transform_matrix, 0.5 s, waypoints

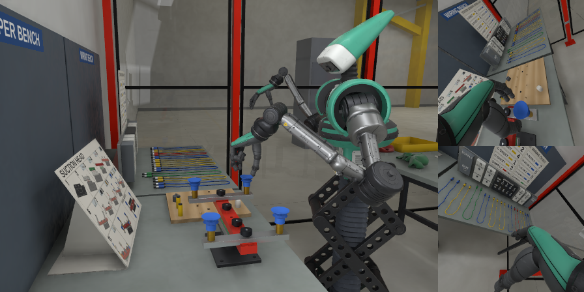R 376 -481 304, 0 0 -100, 100 0 0, 96, tips 15 -12 123, 21 106 124, 4 106 125, -13 107 122, -28 104 102. L 379 341 178, 7 -1 -100, -80 59 -6, 50, tips 15 -15 124, 24 -79 125, 6 -79 125, -10 -40 66, -22 -39 59. Base. Camera 279 1348 463, 18 -96 -20, -98 -18 1
right matrix: -0.004 1.000 0.003 0.376 1.000 0.004 -0.004 -0.481 -0.004 0.003 -1.000 0.304; gripper: 0.096; thumb: 0.015 -0.012 0.123; index: 0.021 0.106 0.124; middle: 0.004 0.106 0.125; ring: -0.013 0.107 0.122; little: -0.028 0.104 0.102
left matrix: -0.591 -0.803 0.069 0.379 -0.805 0.593 -0.005 0.341 -0.037 -0.059 -0.998 0.178; gripper: 0.050; thumb: 0.015 -0.015 0.124; index: 0.024 -0.079 0.125; middle: 0.006 -0.079 0.125; ring: -0.010 -0.040 0.066; little: -0.022 -0.039 0.059
base: 0.000 0.000 0.000

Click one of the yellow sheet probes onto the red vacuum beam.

right matrix: -0.004 1.000 0.003 0.377 1.000 0.004 -0.005 -0.481 -0.005 0.003 -1.000 0.304
left matrix: -0.307 -0.950 0.052 0.463 -0.951 0.308 0.009 0.366 -0.025 -0.047 -0.999 0.212; gripper: 0.031; thumb: 0.015 -0.025 0.124; index: 0.024 -0.068 0.126; middle: 0.006 -0.068 0.125; ring: -0.010 -0.040 0.067; little: -0.021 -0.039 0.059
